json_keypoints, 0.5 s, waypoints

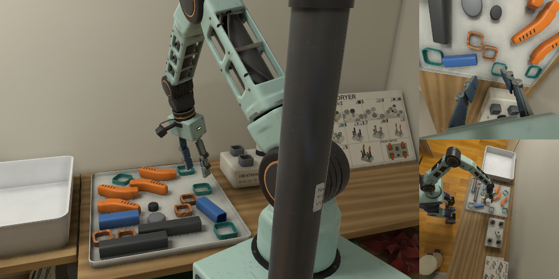R 554 -129 128, 6 -26 -96, 98 21 0, 65. Base. Camera -317 415 608, 77 -52 -35, -56 -83 1
{"arm": {"points": [547.3, -98.2, 243.8, 513.1, -138.1, 127.9, 595.8, -120.4, 128.2]}, "base": [0.0, 0.0, 0.000]}

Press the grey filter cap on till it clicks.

{"arm": {"points": [520.6, 50.9, 212.3, 485.7, 11.7, 96.4, 568.4, 29.3, 96.4]}, "base": [-0.1, 0.2, 0.000]}
